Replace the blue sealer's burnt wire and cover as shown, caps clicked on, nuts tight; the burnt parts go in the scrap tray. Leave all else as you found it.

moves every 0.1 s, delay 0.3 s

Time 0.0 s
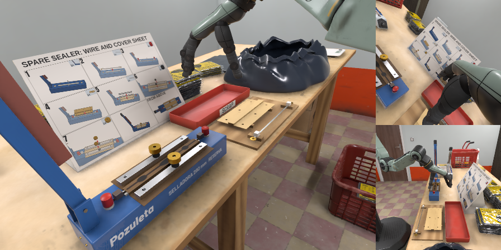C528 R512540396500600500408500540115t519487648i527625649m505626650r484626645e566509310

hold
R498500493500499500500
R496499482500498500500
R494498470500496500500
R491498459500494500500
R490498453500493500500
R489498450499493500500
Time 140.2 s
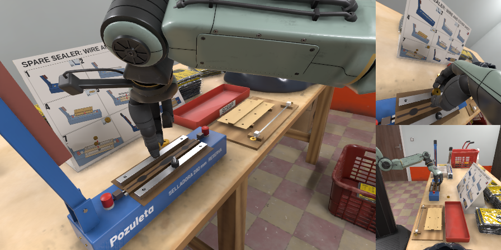C528 R477561348501600499478501598018t520537649i531573650m508574649r487548579e571507306

R500500500500468501500r500500497
R500500501500470501500r500500497
R500500500499471501500i498493498r500501497
R500500500499471500500
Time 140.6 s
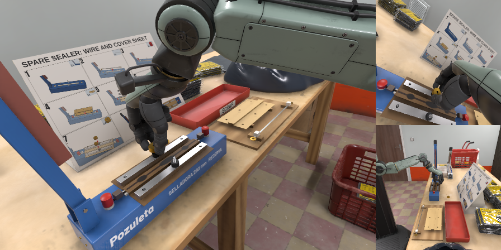C528 R478561348501600500432500574016t520538648i531572650m508573649r487549574e583513307

R500500500500471500500t501514496r500501497
R500500500500471501500
R500500500499471501500
R499500500499470500500r500502498
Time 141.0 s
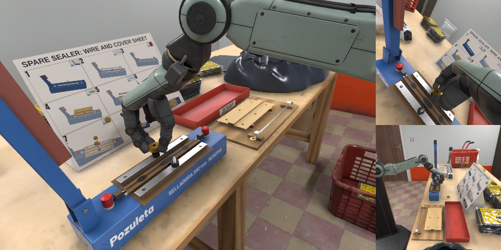C528 R478561348501600500407501537016t520538648i531572650m508573649r487549571e587514310

R499500500500469500500
R499500500500469500500
R499500500500467500500
R499500500499464500500
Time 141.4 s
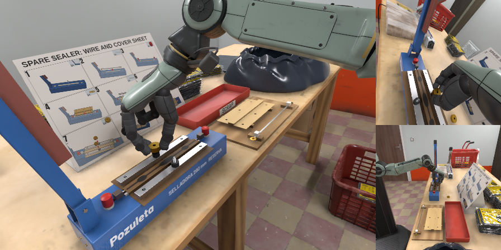C528 R478561348500600500400500492016t519538648i531572650m508573649r487551568e584512316

R499500500499464499500
R499500500500464499500
R499500500500464500500
R499500500500467500500
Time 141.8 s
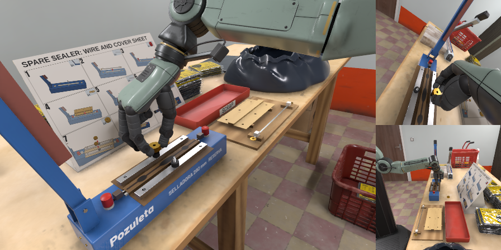C528 R478561348499600500417499443016t520538648i531572650m508573649r487552567e575506324

R499500500500472499500
R500499499500483499500
R500499499500494499500t499514496
hold
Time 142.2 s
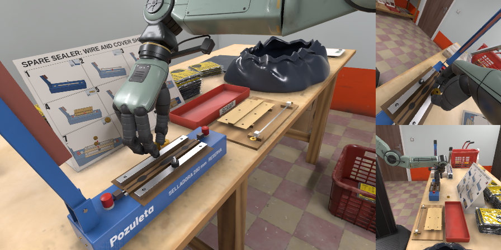C528 R477561349499600500456499410016t520538648i531572650m508572649r487552567e561494334

hold
R499500499t500508498i499496499m500497499
R499500500500503500500t501501500i500499500m500499500
R500500500500513500500t501500500i500501500m500501500
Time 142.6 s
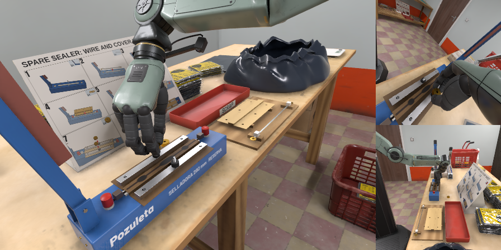C528 R477561348500600499465499406016t520538648i531572650m508573649r487552567e556488336

R500500500501523499500t500499500
R500501500501530499500i500501500m500501500
R500501500500534500500t500499500i500501500m500502500
R501501499500536500500t501497500i499504500m500504500
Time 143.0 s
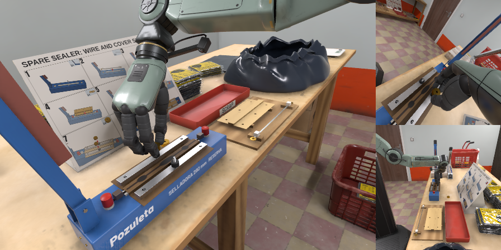C528 R477561348500600499453499412019t520536649i531573650m508574650r487552567e559491335

R501501499500537500500t501496500
R501501499500536501500
R501500499501534501500t500500499i500502500m500502500r500499504
R501500500501533500500t500501500r500498506
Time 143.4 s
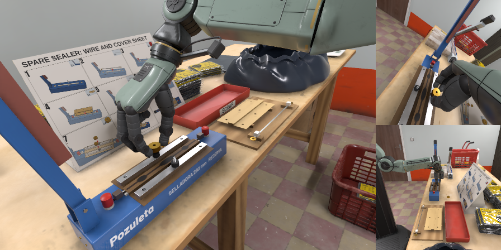C528 R477561348501600499415500447024t520533649i531576650m508576649r487552567e572503327

R500501500501532500500t499501500r500499506
R500501500501531500500r500499507
R501501499501530500500r500499506
R501500499500529500500r500499505
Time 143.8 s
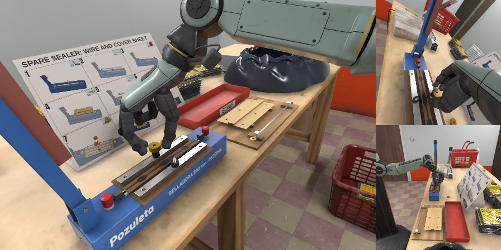C528 R477561348500600499400500496028t520532648i530579650m508579649r487550572e583511317

R500500499500529500500
R500500500501530499500
R500501500501530499500
R500501500501530499500
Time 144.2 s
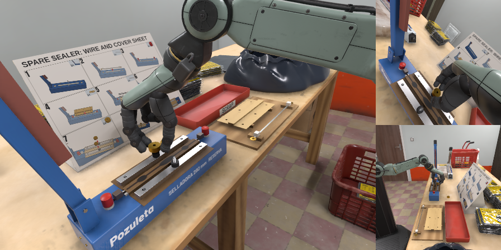C528 R477561348499600499408500540028t519532649i530579650m508579649r487549579e587514311

R500501500501531499500
R500500500501532499500
R500500499501534499500
R500500499501536499500
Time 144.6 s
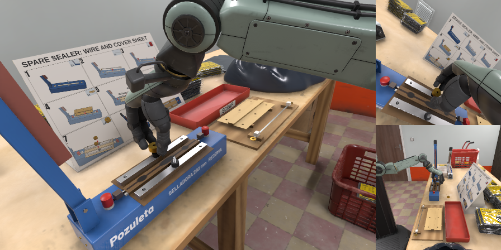C528 R477561348499600499436501577028t519532649i530579650m508579649r487549579e584513308

R500500500500536499500
R500499500500534499500
R500499500501523498500
R500499500500509498500
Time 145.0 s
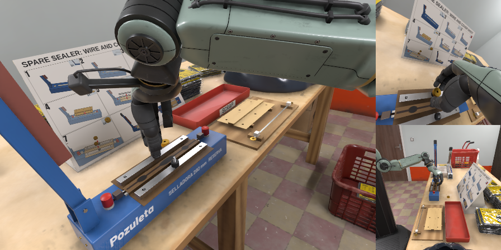C528 R477561348499600499483500599028t519532649i530579650m508579649r487549579e574509306

R501500500500502499500
hold
Rt500501500i500498499
R500499500500499500500t500504500i500494499m500497500
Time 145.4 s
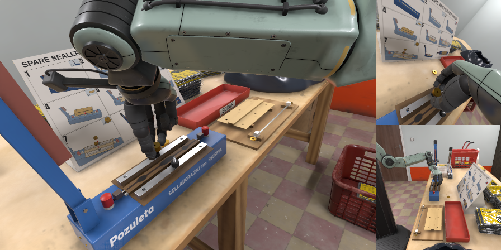C528 R477561348500600500511500599028t519532649i530579650m508579649r487549579e564503306

R500500500500498500500t500505500m500496500
R501500500500498500500t500505500i500496500m500496500
R501500500500498500500t500499500i500501500m500496500
R500500500500498500500t500499500m500496500
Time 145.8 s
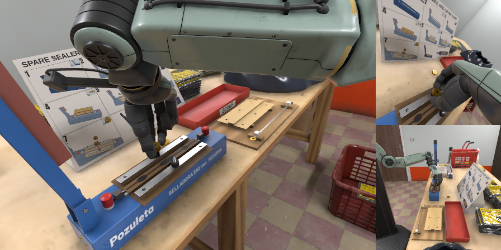C528 R477561348500600500510500600023t520534649i530575650m508577649r487549579e564503306

R500500500500497500500t500502499i500499500m500501500
R501500500500488500500t500508499i500497500m500498499r500500499
R501500500500476500500t500509498i500496499r500500496
R501500500500468500500m500496499
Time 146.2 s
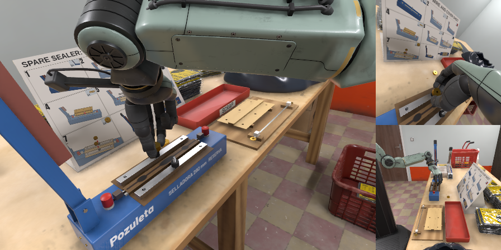C528 R477561348500600500507500600021t520535649i530575650m508574650r487549579e565504306

R501500500500465500500t500509498i499495499r500500496
R500500500500465501500t500510497i499494498m500495498r500500497
R500500501500466501500t500511497i499493498r500500497
R500499501499468501500t500513496i499493497m499495497r500501497
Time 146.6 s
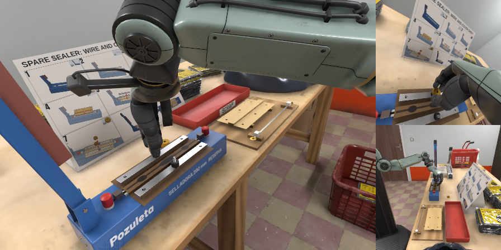C528 R478561348501600500469500595018t520538648i531575650m508574650r487549576e574509306

R500499500499469501500t500514496i499493498m499495498r500501497
R500499500500470501500i499492498m500494498r500501497
R500499501500471501500r500501497
R499499501499471500500
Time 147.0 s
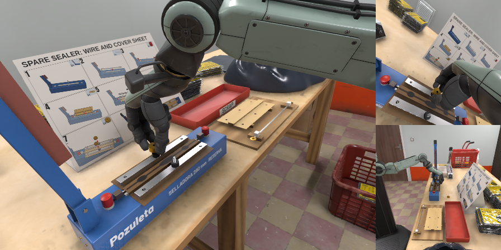C528 R478561348501600500427501568016t520538648i531574649m508573649r487550572e584513307

R499499500499471500500i498493498r500501498
R499499500499471501500
R500500501499470501500
R500500501499469500500
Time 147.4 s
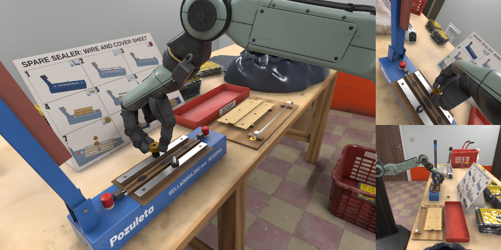C528 R478561348501600500404501529016t520538648i531573650m508573649r487551568e587514311

R499499500499468500500
R499500500499466500500
R499499500499465500500
R499499500499464500500
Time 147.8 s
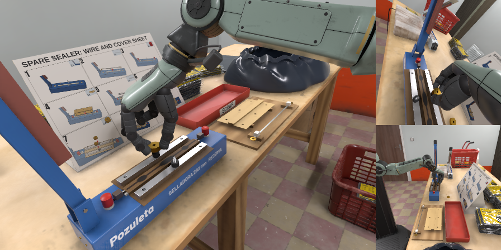C528 R478561348500600500401500483016t520538648i531573650m508573649r487551567e583511317

R499499500500463499500
R499499500500464499500
R499499500499467499500
R499499499499470499500
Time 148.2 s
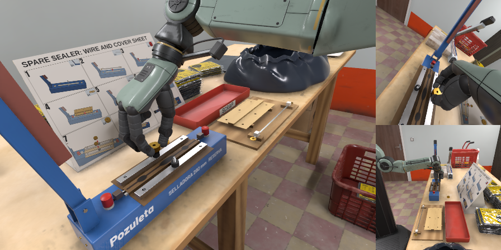C528 R478561349499600500424500435016t520538648i531573650m508573649r487551567e573504326

R500499499499480499500
hold
R500498499500499500500
R500499499
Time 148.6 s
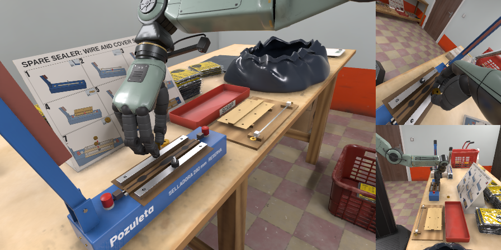C528 R477561349500600500463500407016t521538648i531573650m508572649r487551567e558491335

hold
R499498499
R499495499t498514496m500495498
R500495499
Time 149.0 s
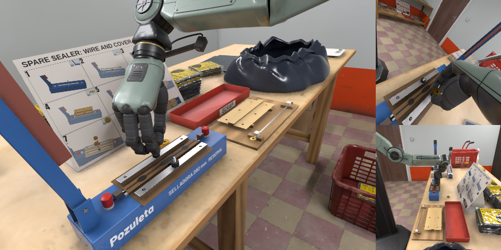C528 R477561348500600500465500406016t521538648i531573650m508573649r487551567e556488336

hold
hold
R499499500
hold
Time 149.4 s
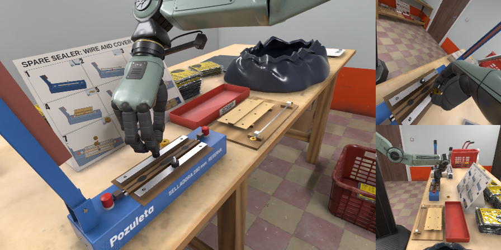C528 R477559348500600500465500406016t519538648i531573650m508573650r487551567e556489336

hold
R501495500
R501489500500502500500
R501490500500507500500t501514496
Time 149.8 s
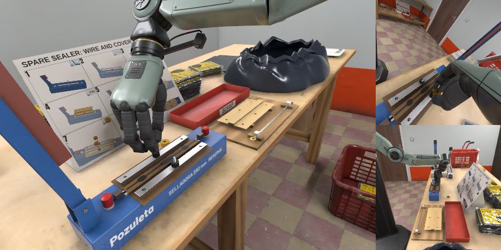C528 R477559348500600500465500406016t519538648i531573650m508573650r487551567e556488336

R500495500500512500500
R501498500500515499500
R500497500500517500500
R500497500500518500500
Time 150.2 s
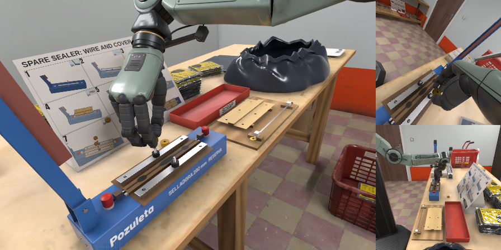C528 R477556348500600500459500409016t519538648i531573650m508573650r487551567e558491335

R501498500500518500500
R501498500500518500500
R501498500500518500500
R500498502500517500500
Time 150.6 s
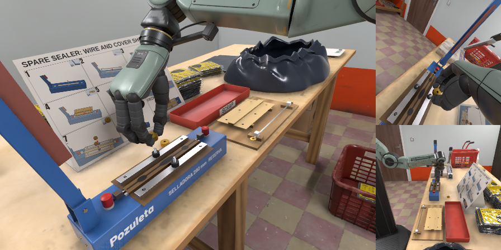C528 R477554348500600500436500423016t519538648i531573650m508573650r487551567e565498331

R499498507500516500500
R498499522500511501500
R498501539501505501500t502514496
R497506544
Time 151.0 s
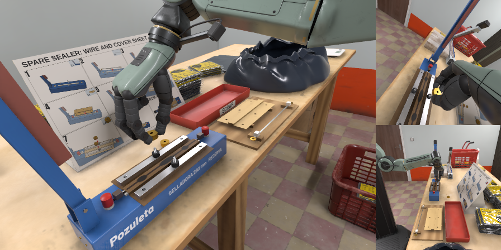C528 R477554349501600499418500443016t519538648i531573650m508573650r487551567e572503327

R497513540
R498522528
R499529515
R500535507
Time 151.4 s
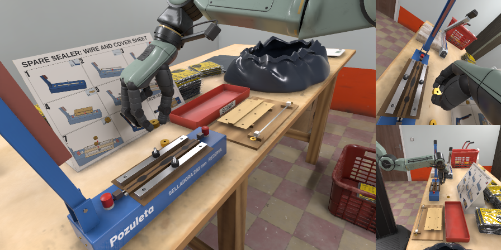C528 R476556365500600500414500449016t520538648i531573650m508573650r487551567e570500333

R500539502
R500535499
R500526499
R500518499
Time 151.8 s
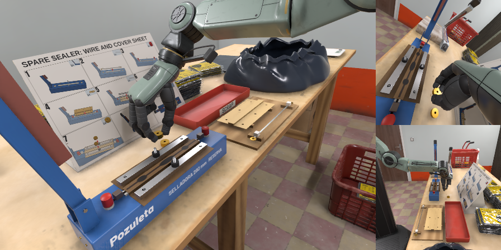C528 R476569372500600500414500449016t520538648i531573650m508573650r487551567e566494340

R500513499
R500507499500500500500
R500502500
hold
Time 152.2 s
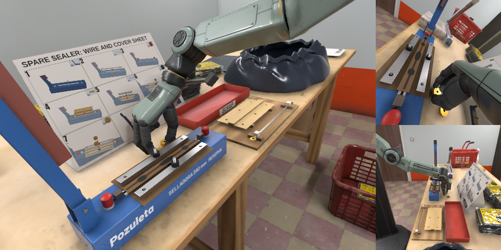C528 R476580372500600500414500449016t520538648i531573650m508573650r487551567e562490343

R500500500
hold
Rt501512497
Rt500505499i499497499m500498499
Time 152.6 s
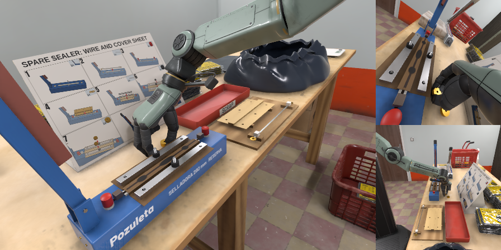C528 R476582372500600500414500449016t520538648i531573650m508573650r487551567e561488344

Rt500499500i500501500m500501500
hold
Rm500501500
Rt500499500i500501500m500501500
Rt500498500i500502500m500502500
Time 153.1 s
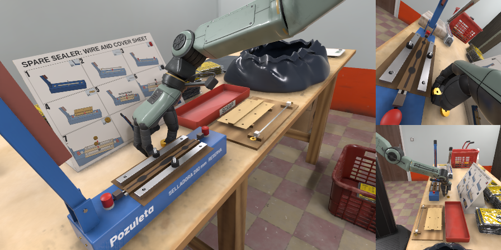C528 R476581371500600500414500449018t520537649i531574650m508574650r487551567e561488344

Rt500494500i500506500m500506500r500499502
Rt500490500i500509500m500510500r500498506
Rt500490500i500507500m500507500r500499506
Rt500495500i500503500m500503500r500499507
Rt499500500r500499506
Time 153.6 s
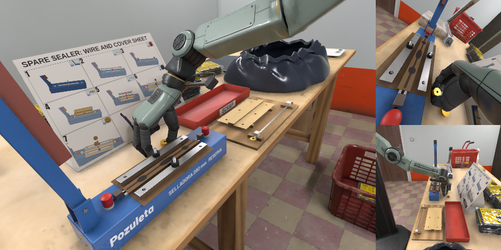C528 R476582371500600500414500449024t520534649i531577650m508577650r487551568e561488344

Rt500502500r500499505
Rt500503500
hold
Rt500501500r500500501
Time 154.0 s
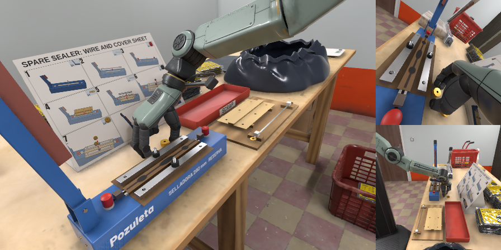C528 R476582371500600500414500449039t519526649i531584650m508584650r487549576e561488344

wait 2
R500493500
R500483500
R500473500
R501466499
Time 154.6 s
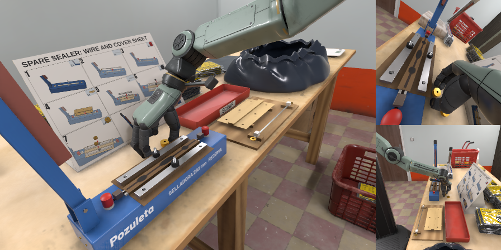C528 R476582371500600500414500449036t520528649i531584650m508584650r487549580e561488344

R501462500
R500460500
R501461499500502499500
R502467498500505499500
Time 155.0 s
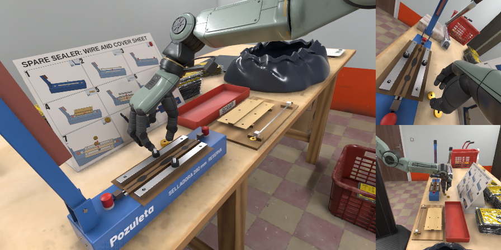C528 R476571371500600500414500449036t520528649i531584650m508584650r487549580e566494340

R503476497499507500500
R503485497499507500500
R503493498499506499500
R501498499
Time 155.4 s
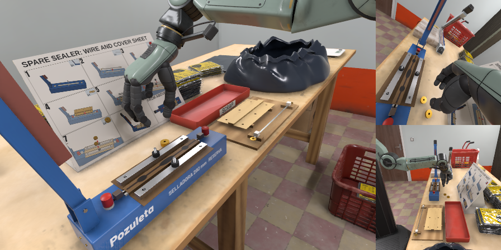C528 R477554371500600501412500452036t520528649i531584650m508584650r487549580e569497337

R500499500500500500500
hold
hold
hold
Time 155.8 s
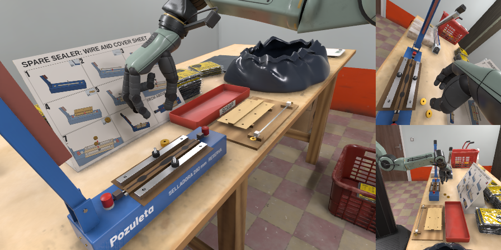C528 R478550370500600499408500460036t520528649i531584650m508584650r487549580e571500335

hold
Re500505500
Re499509500
R500499500e499511500
Re498512501
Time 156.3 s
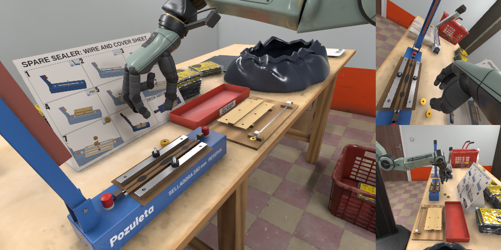C528 R478550370500600500409500459036t520528649i531584650m508584650r487549580e571500335

Re498514501
Re498516501
Re497517502
Re496517502
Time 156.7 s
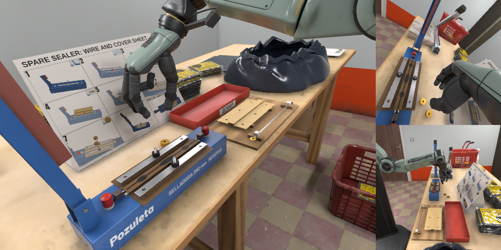C528 R478550370500600500409500459036t520528649i531584650m508584650r487549580e571504335

Re496517502
Re496517503
Re496517503
Re495516503
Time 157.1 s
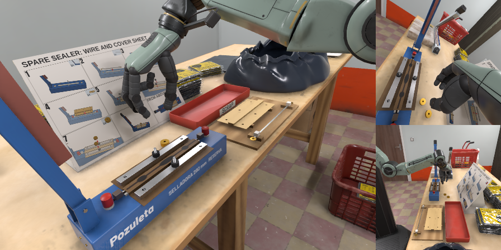C528 R478550370500600500409500459036t520528649i531584650m508584650r487549580e570512336

Re495514503
Re496513503
Re496512502
Re497510502
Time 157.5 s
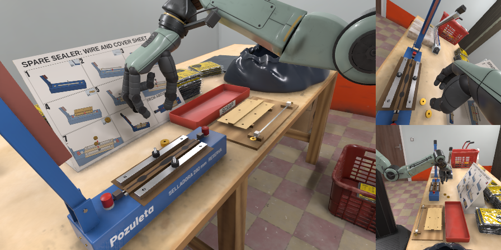C528 R478550370500600500409500459036t520528649i531584650m508584650r487549580e568519338

R500500500e497507502
Re498505501
R500501499
hold
